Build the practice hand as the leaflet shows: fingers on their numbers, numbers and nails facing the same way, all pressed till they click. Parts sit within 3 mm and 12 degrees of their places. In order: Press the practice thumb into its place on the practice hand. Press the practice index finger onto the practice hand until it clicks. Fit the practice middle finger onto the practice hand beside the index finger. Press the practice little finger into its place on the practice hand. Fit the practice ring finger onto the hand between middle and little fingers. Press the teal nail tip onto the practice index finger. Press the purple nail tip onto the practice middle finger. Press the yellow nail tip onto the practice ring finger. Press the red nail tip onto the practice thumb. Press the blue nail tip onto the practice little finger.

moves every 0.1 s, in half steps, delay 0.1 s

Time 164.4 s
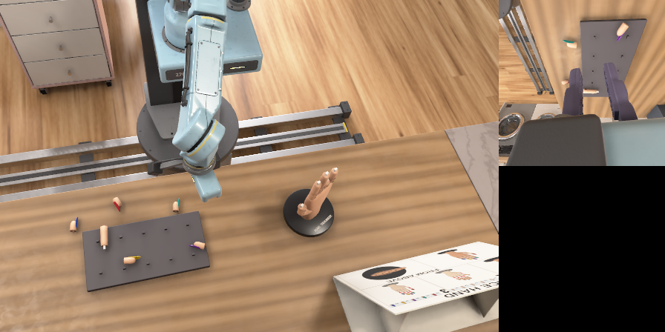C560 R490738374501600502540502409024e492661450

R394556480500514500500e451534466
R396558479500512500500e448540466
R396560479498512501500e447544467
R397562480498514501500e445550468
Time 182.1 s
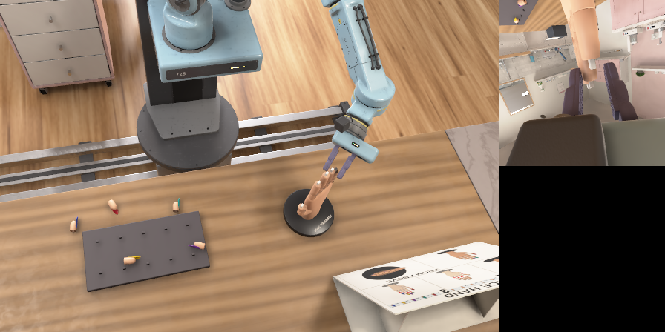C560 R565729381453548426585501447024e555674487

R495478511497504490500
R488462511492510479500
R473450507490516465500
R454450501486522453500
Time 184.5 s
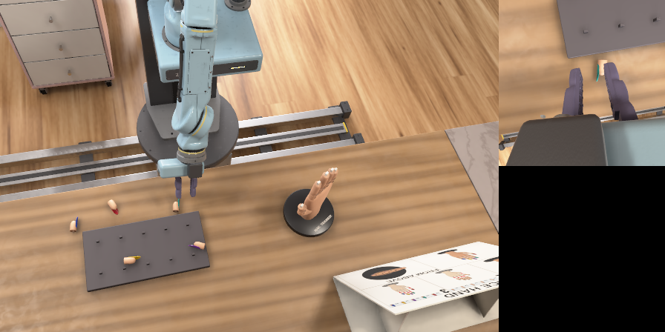C560 R486767380501583444403486478024e487656454

R477528499504514485500
R492514499503506493500
hold
R499502498500500500500
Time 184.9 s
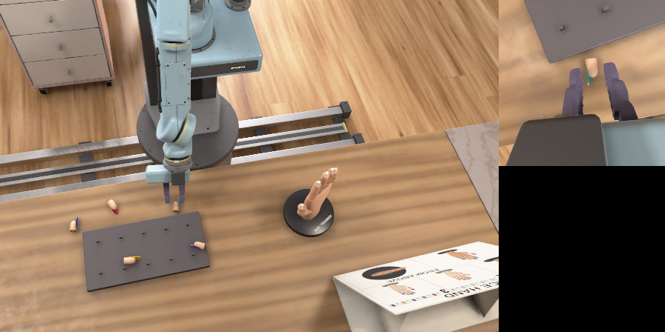C560 R480774380505584446400500491024e477660450

R500500500
hold
R501504502
R503514500498502501500
R502524499497504500500
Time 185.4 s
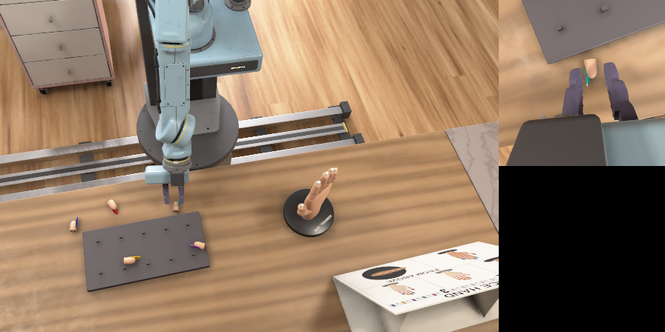C560 R480774380505584446400500491024e476661449

R502532496
R499528498500502500500
R499518498
R499508498
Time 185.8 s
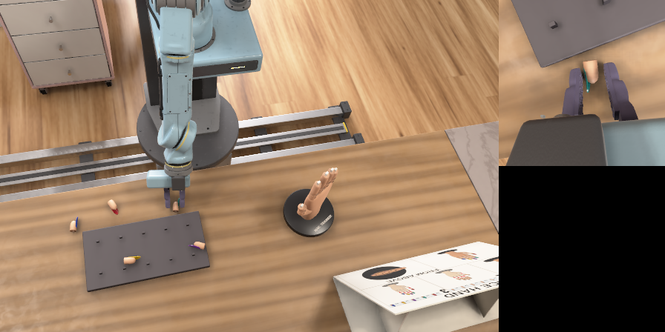C560 R480780379504583445400500493024e479665446

hold
hold
hold
R500500500500500500476
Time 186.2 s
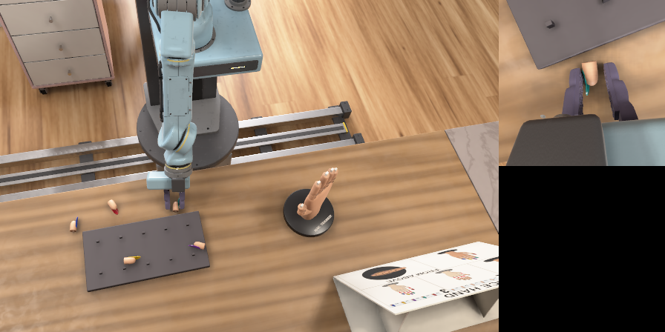C560 R480781379504583445400500494024e479666445

hold
hold
hold
R500498500
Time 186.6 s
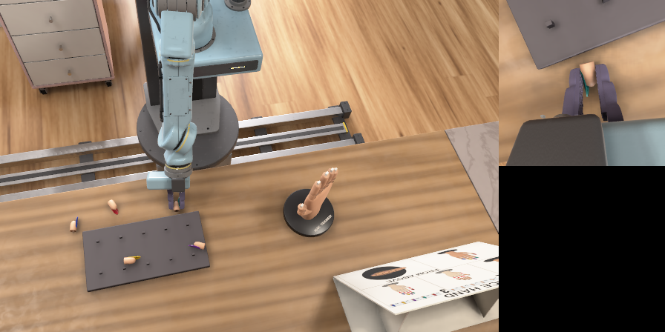C560 R480781379504583445400500493015e479666445

R500494500
R503488500502502496500
R508482501511506487500
R515476504519512479500
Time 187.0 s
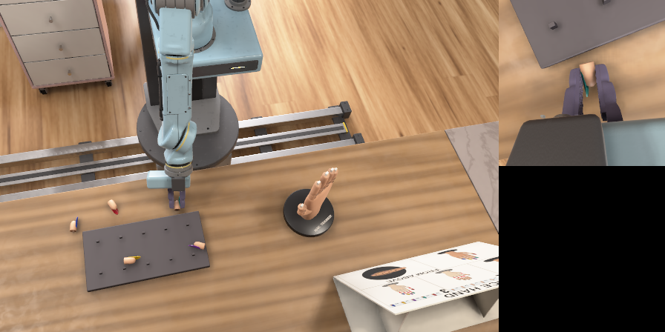C560 R480779379505584446400503495015e478665446

R525474507529518469500
R533476508539522462500
R539482509547526459500
R546486509550526459500
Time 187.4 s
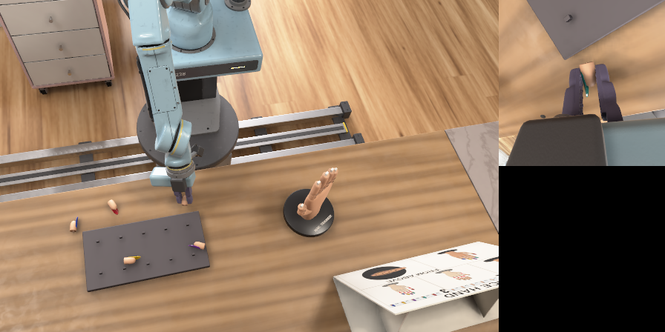C560 R486774381520592466404526514015e463664448

R550492511554528459500
R548494512555528463500
R550498511557528466500
R553500511561528468500
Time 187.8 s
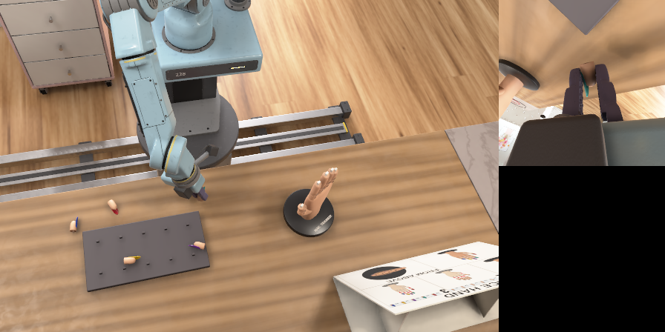C560 R497772383543590496421539547015e454671445

R547504511562524473500
R547506511563524474500
R543512508562522477500
R539518509562518480500
